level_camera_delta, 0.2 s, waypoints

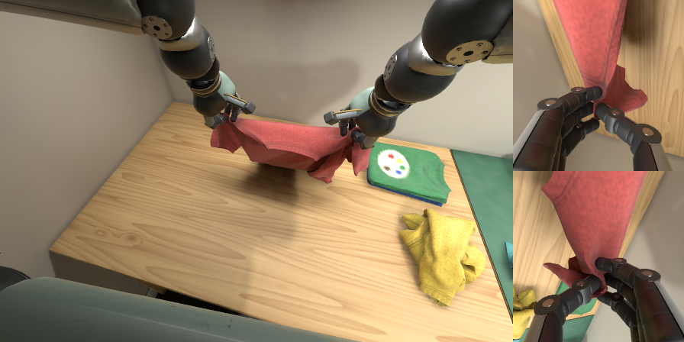R 230 350 387, 9 88 47, -22 -45 87, 1, tips 0 -6 143, 23 5 145, 0 12 147, -23 3 145. L -81 349 446, 8 87 48, -51 45 -74, 0, tips 0 6 143, 23 -5 145, 0 -11 147, -23 -4 145. Base. Head 10 52. Camera 600, 0 79 61, 100 0 0

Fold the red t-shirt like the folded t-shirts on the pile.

R492540455486496501500t500506497i500499499m500491497r500500499 L493539456487504504500t500495498i500499499m500506497r500499500 B499500500
